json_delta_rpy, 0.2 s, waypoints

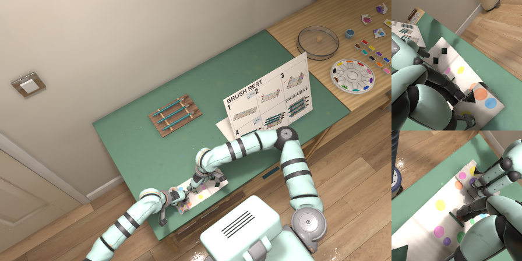R 459 -40 30, 2 -33 -94, -5 94 -33, 81, tips 13 -11 103, 18 89 104, 4 90 105. L 438 78 29, 0 0 -100, -6 100 0, 23, tips 13 -22 105, 17 -57 105, 3 -57 106. Base. Camera 112 133 1285, 41 -19 -89, -48 -88 -4

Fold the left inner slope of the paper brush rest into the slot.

{"right": {"position": {"x": -0.2, "y": -0.5, "z": -3.6}, "rotation": {"roll": -0.8, "pitch": 0.3, "yaw": 0.2}, "thumb": {"thumb_x": -0.3, "thumb_y": 0.0, "thumb_z": -0.3}, "index": {"index_x": 0.1, "index_y": 0.2, "index_z": -0.1}, "middle": {"middle_x": 0.5, "middle_y": 6.6, "middle_z": -0.5}}, "left": {"position": {"x": 0.0, "y": 2.4, "z": -2.5}, "rotation": {"roll": -0.1, "pitch": 0.1, "yaw": 0.0}, "grip": 0.27, "thumb": {"thumb_x": -0.1, "thumb_y": -1.2, "thumb_z": -0.7}, "index": {"index_x": 0.3, "index_y": 0.1, "index_z": -0.2}, "middle": {"middle_x": 0.0, "middle_y": -0.1, "middle_z": 0.0}}}
